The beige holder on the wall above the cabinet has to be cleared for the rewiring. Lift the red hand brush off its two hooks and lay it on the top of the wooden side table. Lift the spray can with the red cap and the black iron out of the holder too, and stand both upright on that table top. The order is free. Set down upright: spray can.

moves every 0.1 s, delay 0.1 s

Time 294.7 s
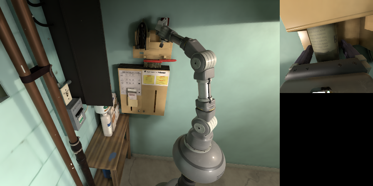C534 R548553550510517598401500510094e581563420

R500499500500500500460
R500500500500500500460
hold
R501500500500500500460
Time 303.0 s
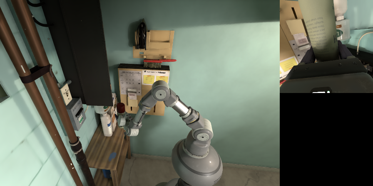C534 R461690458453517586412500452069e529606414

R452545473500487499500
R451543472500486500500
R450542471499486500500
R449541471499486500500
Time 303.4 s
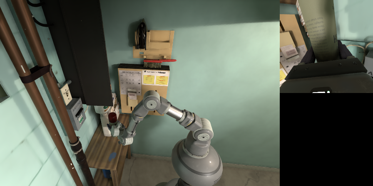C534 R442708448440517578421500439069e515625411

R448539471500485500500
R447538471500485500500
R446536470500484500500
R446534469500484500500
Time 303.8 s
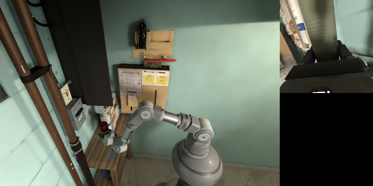C534 R424723438428517567432500427069e509642408

R445532468500484500500
R446532469500484500500
R452535473500486500500
R462539478500488500500
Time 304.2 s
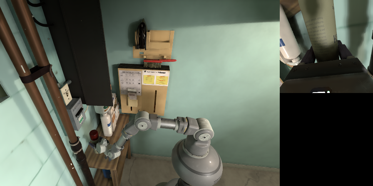C534 R408733429419517556444500417069e506656405

R476539485
R488536492500495500500
R496527497
R499518500
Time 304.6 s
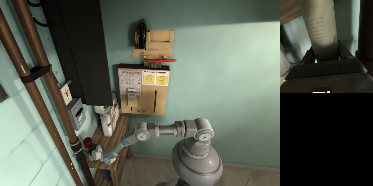C534 R398748422413518547452500412069e506676402

R500508501
R500503501501500500524
hold
hold
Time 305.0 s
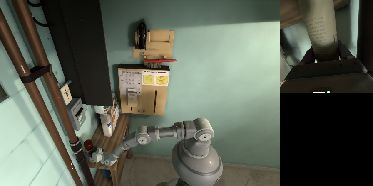C534 R397753422413517546454500411069e507682402

hold
hold
hold
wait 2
R507498496
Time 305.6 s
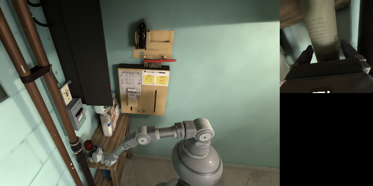C534 R397753423413517546453501411093e507682402

R514496492
R527494485
R537492480
R545491476
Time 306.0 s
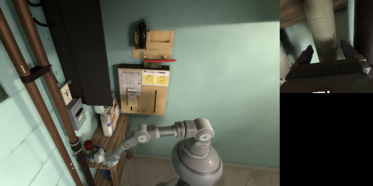C534 R405751418413517546454500411093e506674401

R546490476
R539491479
R528494485
R516496491
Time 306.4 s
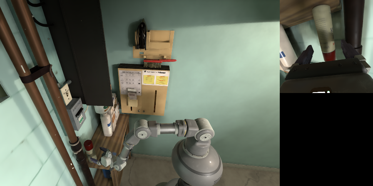C534 R418748411413517545454500411093e506663398

hold
hold
hold
hold
R500498500
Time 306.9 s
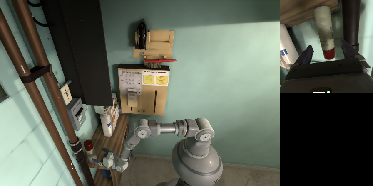C534 R420748410413517546454500411093e506662397

R500494500e500495501
R500487500e500488501
R500479500e500480501
R501472500e500473501
R501471500e500471501
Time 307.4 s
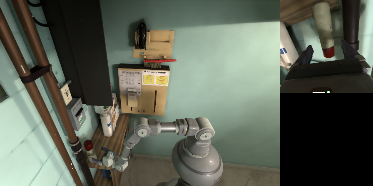C534 R420743410413517546454500411093e506656398

R501471500e500471500
R500471501e500471500
R500471500e500472500
R500473500e500474500
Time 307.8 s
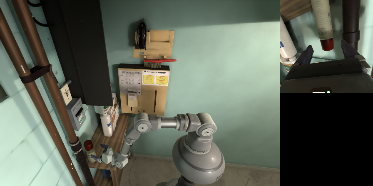C534 R420733410413517546454501411093e506646398

R500476500e500476500
R500474500e500474500
R500472500e500472500
R501470500e500471500
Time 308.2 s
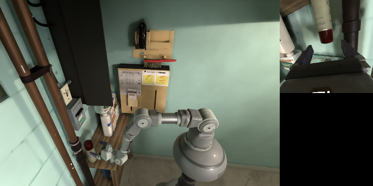C534 R420726410413517546453501411093e506640398

R501473500e500474500
R500478500e500478500
R500477500e500477500
R500475500e500475499
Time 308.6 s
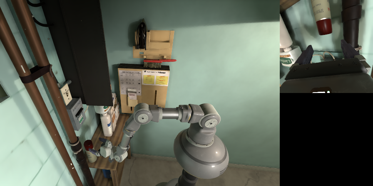C534 R420716410413517546453501411093e506629398

R501475500e499476499
R501481500e500481500
hold
hold
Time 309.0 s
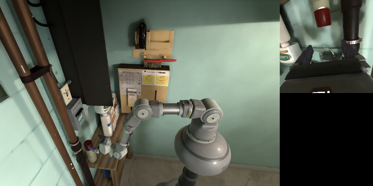C534 R420708410413517546453500411093e506622398

Re500499500
R500498500
hold
hold
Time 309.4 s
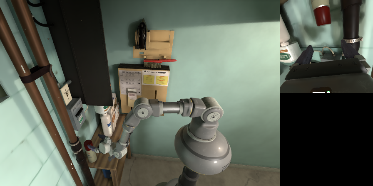C534 R420708410413517546453500411093e506622398

R505496506499500500500
R512491512498499500500
R522483524496498500500
R530478531495496500500
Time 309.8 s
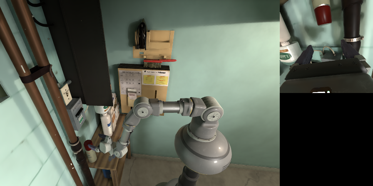C534 R422707413413518545454499411093e506617401

R536472538494496500500
R540469541494496500500
R541467542495496500500
R542465542495496500500
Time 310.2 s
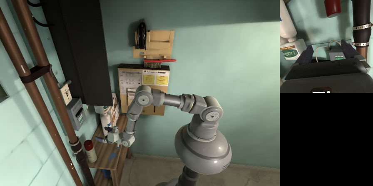C534 R434697425411521539458493409093e509602412

R542464540496497500500
R542463540496497500500
R541462538496498500500
R541461539497498501500
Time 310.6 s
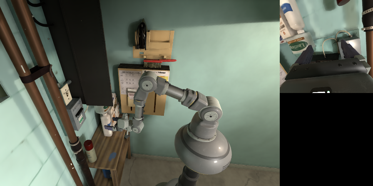C534 R448686439409523534462489408093e517587422

R541459537497498501500
R542459537498498501500
R542457536498498501500
R542457535498498501500
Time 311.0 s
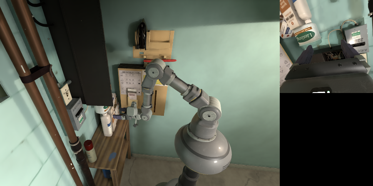C534 R461674450408524532464485408093e525576429

R541456534
R541455534499499501500
R541454533499499501500
R541453532
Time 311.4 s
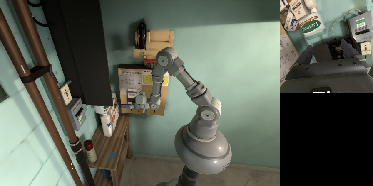C534 R476657463407524530466483407093e544559434

R541453531
R541452530500499501500
R540452530
R540451530
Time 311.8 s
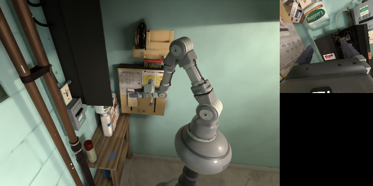C534 R488644472407523529467482407093e557549434

R538450530501499501500
R537449529
R535448529502498502500
R534447529
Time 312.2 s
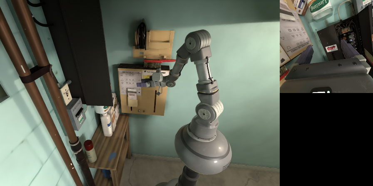C534 R503625483406522528468482407093e577539426

R533446529503498501500
R530444528503497501460
R528443527504497501460
R525442527504496501460
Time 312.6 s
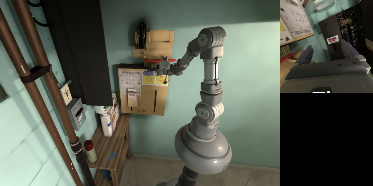C534 R513609492406520526471484406093e585536421

R522441527505496501460
R519439526506495501479
R515438524507494501500
R511436523507493500500
